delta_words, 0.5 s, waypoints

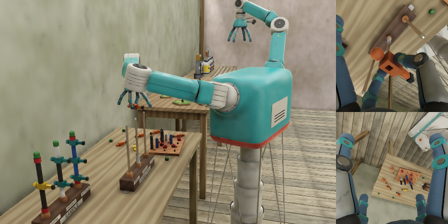R 440 112 1958, 0 100 0, -63 0 -78, 126, tips 0 -73 123, 72 0 123, 0 72 123, -72 0 123. L -171 380 1439, 0 100 1, 36 0 93, 17, tips 0 13 123, 84 0 117, 0 -17 125, -85 0 117. Base. Camera 728, -1 28 96, 100 2 0

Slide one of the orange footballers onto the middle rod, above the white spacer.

R left 2 down 1 away 3 tipaway 0 L left 2 down 2 away 4 tipaway 0 close 15t500494497i500500500m500509496r499500499 B484499555
